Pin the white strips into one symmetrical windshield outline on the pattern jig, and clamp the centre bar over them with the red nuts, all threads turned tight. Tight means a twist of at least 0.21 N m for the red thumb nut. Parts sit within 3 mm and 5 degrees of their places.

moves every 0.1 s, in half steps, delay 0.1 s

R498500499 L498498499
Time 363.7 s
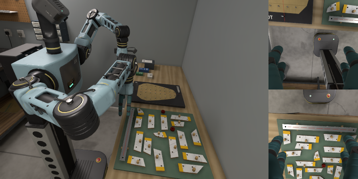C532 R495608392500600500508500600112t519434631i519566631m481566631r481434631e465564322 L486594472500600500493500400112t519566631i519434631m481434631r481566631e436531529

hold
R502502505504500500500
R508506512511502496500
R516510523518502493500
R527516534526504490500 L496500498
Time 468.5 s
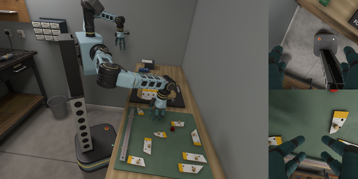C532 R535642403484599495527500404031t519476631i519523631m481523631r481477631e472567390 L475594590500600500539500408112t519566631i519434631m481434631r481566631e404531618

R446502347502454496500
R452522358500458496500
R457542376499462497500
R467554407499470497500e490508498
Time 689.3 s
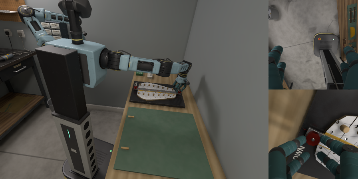C532 R600653502497600508405500468024t518480631i519519631m481515630r481485630e547582446 L396594552500600500593500463112t519566631i519434631m481434631r481566631e326531521

Rt500522490i500468483m500473484r500527484
Ri500470484m500482489r500518489
Rt501523491i500467483m500482490r500518490
R499498497500508500500
R505498498500544500500
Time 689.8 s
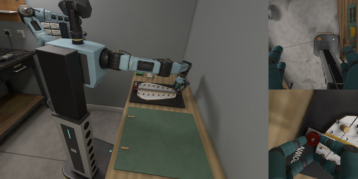C532 R600653502497600508405500468021t518481630i519518630m481505625r481495625e547582446 L396594552500600500593500463112t519566631i519434631m481434631r481566631e326531521

R509498500500578500500
R507498499500572500500
R503498499501544498500
hold
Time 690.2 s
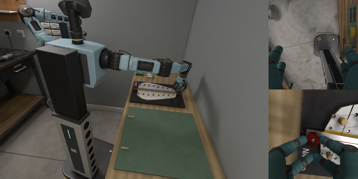C532 R602653502500600508400500502020t518482630i519518630m481505626r481495626e547582446 L396594552500600500593500463112t519566631i519434631m481434631r481566631e326531521

hold
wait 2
Rt500511496i500483493m500490495r500510495
Rt499500500i500501500m500501500r500501500
Rt500498500i500502500m500502500r500498500
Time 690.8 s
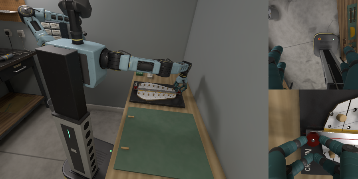C532 R602653502501600509400500506021t518481630i519518630m481506627r481494626e547582445 L396594552500600500593500463112t519566631i519434631m481434631r481566631e326531521

Rt500496500i500504500m500504500r500496500
Rt501494500i500506500m500511502r500489502
R498498499t501493500i500506500m500513503r500486503
Rt501497500i500504500m500513503r500487503
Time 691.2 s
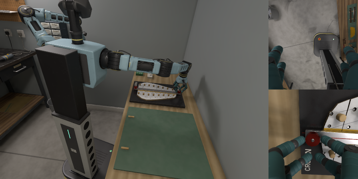C532 R602653502501600509400500506033t518475630i519524631m481515628r481486628e547582445 L396594552500600500593500463112t519566631i519434631m481434631r481566631e326531521

Rm500510503r500490503
Rt500501501
R496498498500498500500m500504501r500496501
R496498498500494500500
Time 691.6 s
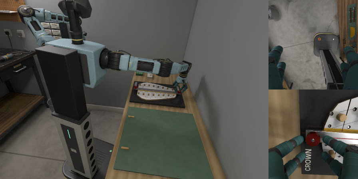C532 R602653502501600509400500506035t519474631i519526631m481524631r481476631e547582446 L396594552500600500593500463112t519566631i519434631m481434631r481566631e326531521

R496498498500486500500
R494496499500468500500
R488496497500440500500
R488494497500434500500
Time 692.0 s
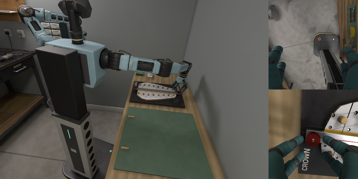C532 R601653502499600508401500489035t519474631i519526631m481525631r481475631e547582446 L396594552500600500593500463112t519566631i519434631m481434631r481566631e326531521

R490494498500454500500
R495494498500478500500
hold
hold
